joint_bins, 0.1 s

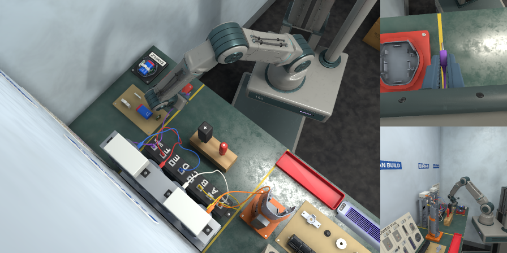R joints 43 43 -8 100 -11 70 -24, 286 -355 85, -53 21 -82, 34 94 2, 10. Torso joints 464. Camera 804 -52 1351, -30 -17 -94, -37 93 -5

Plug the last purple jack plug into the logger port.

128 123 129 132 122 123 119 0 128
